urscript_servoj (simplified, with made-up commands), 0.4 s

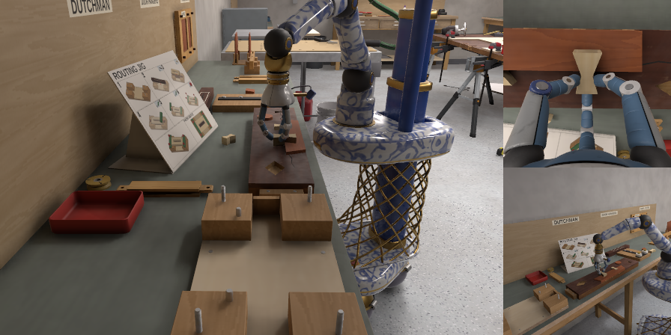R joints -41 33 -9 81 6 67 -11, 484 300 71, -2 0 -100, 74 67 -1, 21, tips 0 -19 146, 16 9 146, -16 9 146. Torso joints 443. Base. Camera 873 1325 444, -27 -88 -40, -96 29 -1
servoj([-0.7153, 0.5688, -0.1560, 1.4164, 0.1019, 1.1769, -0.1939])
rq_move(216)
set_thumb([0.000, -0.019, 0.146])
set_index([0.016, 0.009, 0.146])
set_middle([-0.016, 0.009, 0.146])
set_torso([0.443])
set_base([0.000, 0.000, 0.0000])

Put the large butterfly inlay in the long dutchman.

servoj([-0.7144, 0.5789, -0.1537, 1.4288, 0.1030, 1.1542, -0.1945])
rq_move(243)
set_thumb([0.000, -0.011, 0.142])
set_index([0.005, 0.002, 0.141])
set_middle([-0.006, 0.003, 0.141])
